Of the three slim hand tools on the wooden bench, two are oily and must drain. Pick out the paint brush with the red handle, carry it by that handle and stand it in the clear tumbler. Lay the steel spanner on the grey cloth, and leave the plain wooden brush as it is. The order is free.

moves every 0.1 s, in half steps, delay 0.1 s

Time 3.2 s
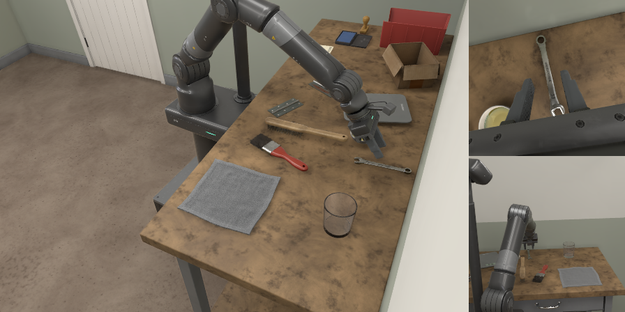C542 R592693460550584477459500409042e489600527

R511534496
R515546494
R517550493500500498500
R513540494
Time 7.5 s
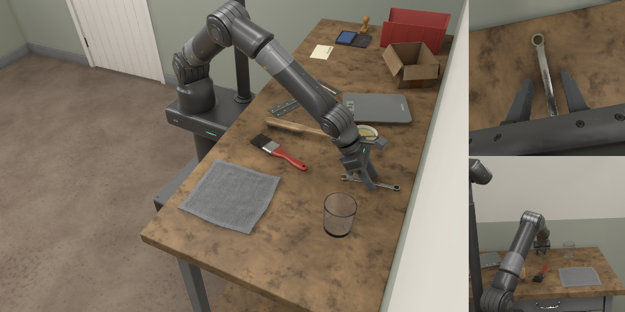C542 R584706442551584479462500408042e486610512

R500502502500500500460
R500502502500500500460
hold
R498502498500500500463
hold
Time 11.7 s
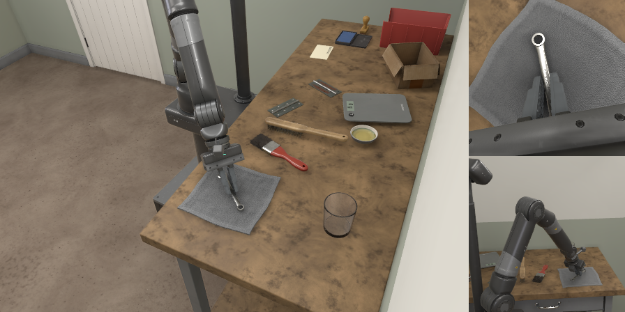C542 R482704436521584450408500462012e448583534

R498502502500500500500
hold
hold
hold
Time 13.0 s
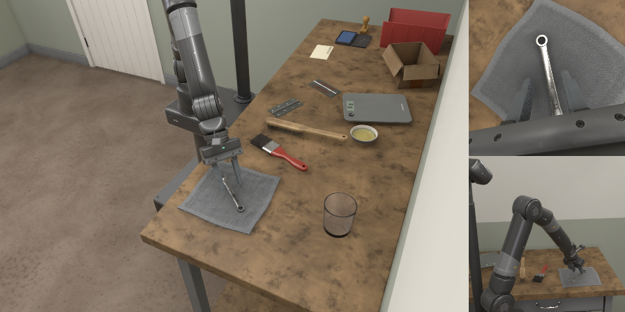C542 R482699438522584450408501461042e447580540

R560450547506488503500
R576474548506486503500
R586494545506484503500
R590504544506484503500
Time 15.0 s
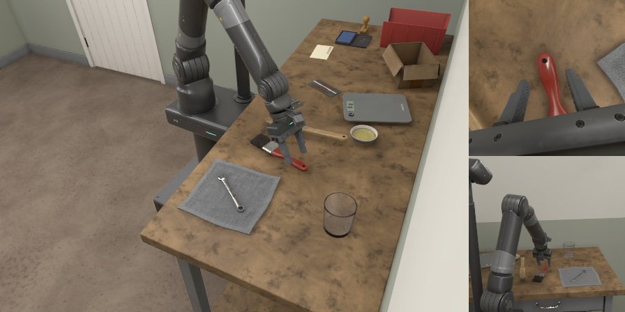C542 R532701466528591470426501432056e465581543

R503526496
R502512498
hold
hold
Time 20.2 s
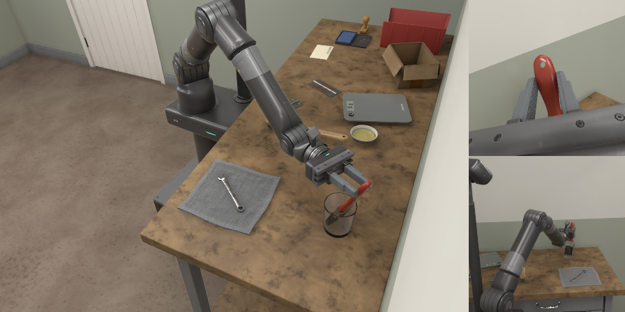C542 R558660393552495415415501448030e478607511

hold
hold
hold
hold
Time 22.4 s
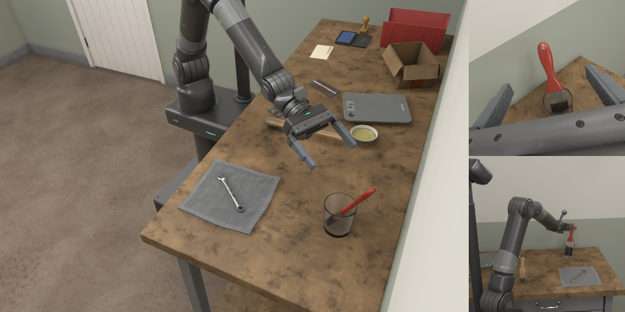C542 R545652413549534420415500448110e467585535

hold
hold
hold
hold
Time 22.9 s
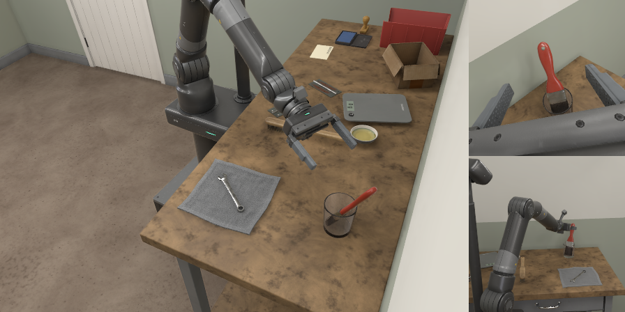C542 R545652413549534420415500448110e467586535

done
